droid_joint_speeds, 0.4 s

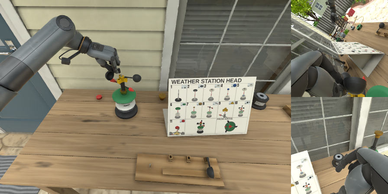R joints -10 64 38 106 74 -77 48, 497 -556 1082, 29 50 -82, 79 -61 -9, 31, tips 17 14 124, 26 78 125, 6 43 75, -13 40 66. L joints 54 61 -29 89 114 -72 -66, 639 182 1072, 30 -25 -92, 7 97 -24, 0, tips 16 -36 124, 24 -51 125, 6 -45 64, -14 -42 57. Torso joints 644. Base. Head 5 44. Camera 133 7 1403, 72 6 -69, 8 -100 0

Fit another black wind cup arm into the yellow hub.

[0.00, 0.00, 0.00, 0.00, 0.00, 0.00, 0.00, 0.68, 0.000, 0.000, 0.000, 0.000, 0.000, 0.000, 0.000, 0.000, 0.000, 0.000, 0.000, 0.000, -0.06, -0.06, -0.01, -0.09, -0.01, -0.01, -0.14, 1.00, -0.001, 0.015, 0.005, 0.002, -0.012, 0.005, 0.000, 0.002, 0.004, 0.000, 0.000, 0.001, 0.000, 0.000, 0.000, 0.000, 0.00, 0.00]
